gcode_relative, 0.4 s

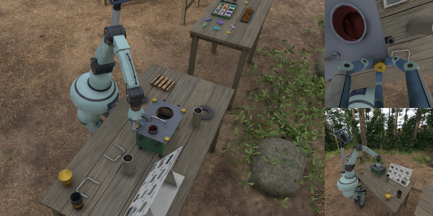R 367 -278 193, 1 -1 -100, -71 -70 -1, 35, tips 0 -25 147, 23 13 146, -22 12 146. Base. Camera 955 -1329 1575, -27 65 -71, 90 42 5

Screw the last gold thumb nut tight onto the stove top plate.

G91 G1 X-2.2 Y1.2 Z0.1 A0.1 B-0.3 C48.2 S34.7
